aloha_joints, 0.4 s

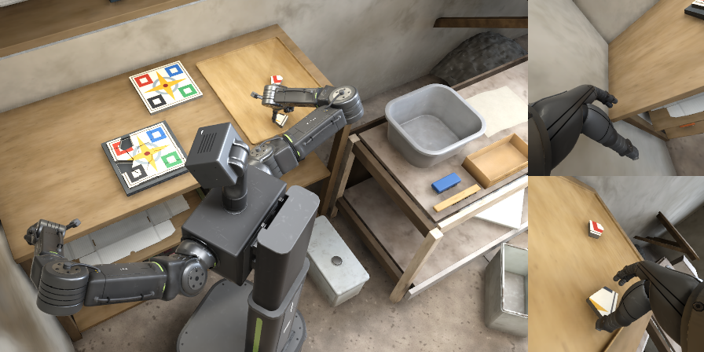R joints 59 123 -84 124 54 -72 111, 218 -607 47, 1 0 -100, -8 -100 0, 68, tips 13 -1 104, 20 79 105, 6 79 105, -8 34 56, -18 33 50. L joints -33 134 16 116 79 -25 57, 518 269 110, 0 -1 -100, -98 18 0, 79, tips 13 7 104, 20 -85 106, 5 -85 105, -8 -34 55, -18 -33 50. Torso joints 635. Base. Camera -333 649 1492, 25 -54 -80, -87 -50 6
[-0.568, 2.338, 0.275, 2.028, 1.382, -0.443, 0.988, 0.98, 0.013, 0.007, 0.104, 0.020, -0.085, 0.106, 0.005, -0.085, 0.105, -0.008, -0.034, 0.055, -0.018, -0.033, 0.050, 1.022, 2.149, -1.467, 2.159, 0.936, -1.254, 1.938, 0.84, 0.013, -0.001, 0.104, 0.020, 0.079, 0.105, 0.006, 0.079, 0.105, -0.008, 0.034, 0.056, -0.018, 0.033, 0.050, 0.635, 0.000, 0.000, 0.000]

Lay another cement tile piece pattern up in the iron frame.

[-0.568, 2.338, 0.275, 2.028, 1.383, -0.443, 0.987, 0.98, 0.013, 0.007, 0.104, 0.020, -0.084, 0.106, 0.005, -0.085, 0.105, -0.008, -0.034, 0.056, -0.018, -0.033, 0.049, 0.997, 2.145, -1.455, 2.148, 0.950, -1.260, 1.956, 0.84, 0.013, -0.001, 0.104, 0.020, 0.079, 0.105, 0.006, 0.079, 0.105, -0.008, 0.034, 0.056, -0.017, 0.033, 0.049, 0.635, 0.000, 0.000, 0.000]
